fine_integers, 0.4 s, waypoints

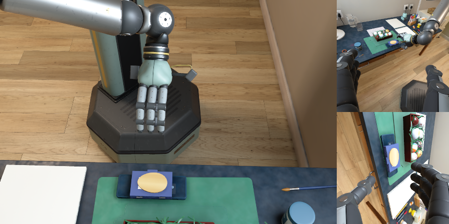R 441 -333 793, 46 -55 -69, 44 -54 72, 69, tips 0 -44 145, 23 43 147, 0 43 147, -23 43 147. L 469 68 1056, 11 -87 -49, -99 -15 5, 126, tips 0 76 145, 23 -74 147, 0 -74 147, -23 -74 147. Camera 781 -625 1418, -43 43 -79, 71 70 0
44146,-33283,79262,22255,8026,3506,6889,0,-4403,14525,2303,4261,14655,0,4256,14661,-2303,4251,14686,46937,6775,105575,17172,-14360,9645,12610,0,7575,14485,2303,-7410,14652,0,-7410,14652,-2303,-7410,14652

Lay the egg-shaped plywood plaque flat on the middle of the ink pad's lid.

done
